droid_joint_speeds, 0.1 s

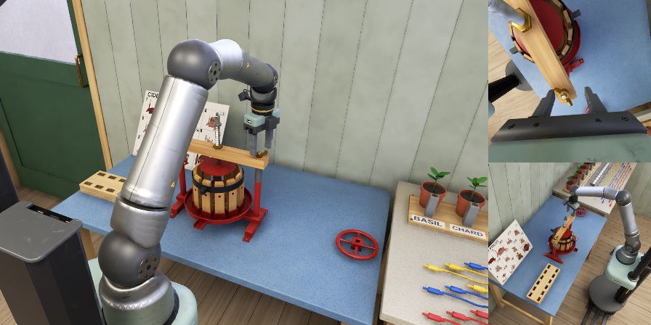R joints 14 27 11 88 -6 66 -71, 584 -60 299, 0 -1 -100, 94 -35 0, 58. Torso joints 504. Base. Camera -347 -399 832, 79 34 -51, 40 -92 2

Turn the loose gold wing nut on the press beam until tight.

[0.03, -0.14, 0.01, 0.22, 0.02, -0.08, -0.01, 0.49, 0.000, 0.000, 0.000, 0.00]
